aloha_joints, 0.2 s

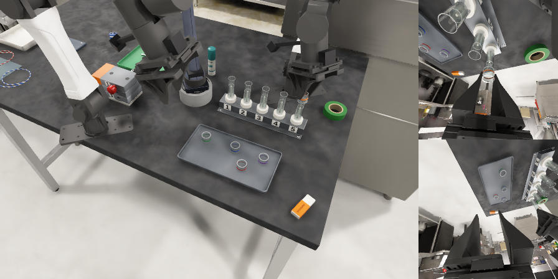R joints 50 -13 95 73 88 5, 221 -95 218, 25 35 -90, -72 69 7, 42. L joints 34 -38 130 70 107 42, 198 234 123, 42 8 -90, -19 98 0, 24. Camera 682 -129 603, -63 16 -76, 25 97 -1
[0.594, -0.663, 2.263, 1.218, 1.875, 0.733, 0.32, 0.867, -0.225, 1.652, 1.269, 1.536, 0.080, 0.56]

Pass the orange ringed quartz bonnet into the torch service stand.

[0.494, -0.571, 2.224, 1.234, 1.780, 0.654, 0.28, 0.867, -0.225, 1.652, 1.269, 1.536, 0.080, 0.56]
